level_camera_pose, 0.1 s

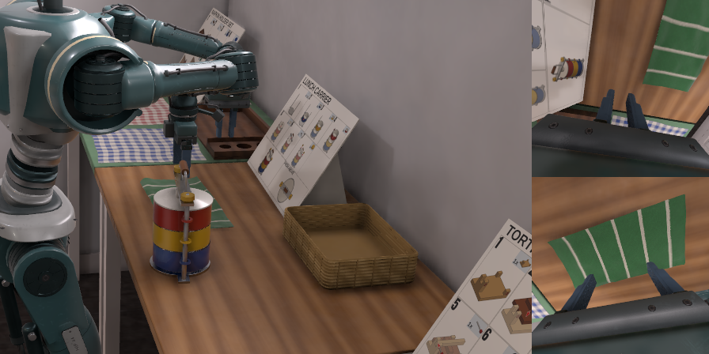R -152 718 1934, 0 100 0, 29 0 -96, 90. L -55 687 2125, -1 100 -1, -96 -1 -29, 22. Base. Camera 1668, 3 35 93, 100 -8 0
R462680734500600500529500404090 L486672781499600499404499471022 B500500500

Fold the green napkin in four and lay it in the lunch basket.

R464691733501600501527500404090
